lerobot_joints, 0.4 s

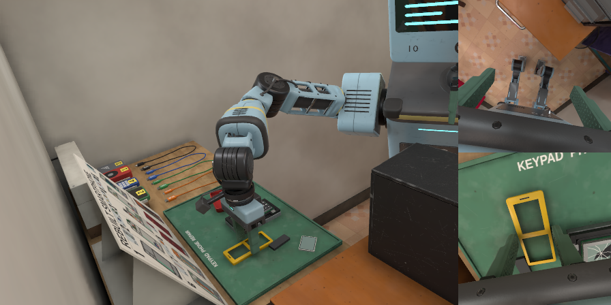R joints -24 139 46 66 121 -79 44, 632 -401 871, 1 1 -100, -50 -87 -1, 50. L joints 161 18 -76 100 -51 106 -88, 364 40 1092, 0 0 -100, 0 -100 0, 110. Torso joints 265. Base. Camera 1171 -60 1427, -75 -49 -45, -47 87 -15
{"right_j1.pos": -23.7, "right_j2.pos": 139.5, "right_j3.pos": 45.6, "right_j4.pos": 66.4, "right_j5.pos": 121.2, "right_j6.pos": -79.1, "right_j7.pos": 43.8, "right_grip.pos": 45, "left_j1.pos": 161.2, "left_j2.pos": 18.5, "left_j3.pos": -75.7, "left_j4.pos": 99.6, "left_j5.pos": -50.8, "left_j6.pos": 106.3, "left_j7.pos": -88.5, "left_grip.pos": 100, "t1.pos": 265.4, "forward.pos": 0.0, "left.pos": 0.0, "turn_left.pos": 0.0}

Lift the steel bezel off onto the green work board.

{"right_j1.pos": -14.9, "right_j2.pos": 131.7, "right_j3.pos": 43.2, "right_j4.pos": 76.4, "right_j5.pos": 118.4, "right_j6.pos": -81.8, "right_j7.pos": 45.6, "right_grip.pos": 45, "left_j1.pos": 161.2, "left_j2.pos": 18.5, "left_j3.pos": -75.7, "left_j4.pos": 99.6, "left_j5.pos": -50.8, "left_j6.pos": 106.3, "left_j7.pos": -88.5, "left_grip.pos": 100, "t1.pos": 265.5, "forward.pos": 0.0, "left.pos": 0.0, "turn_left.pos": 0.0}
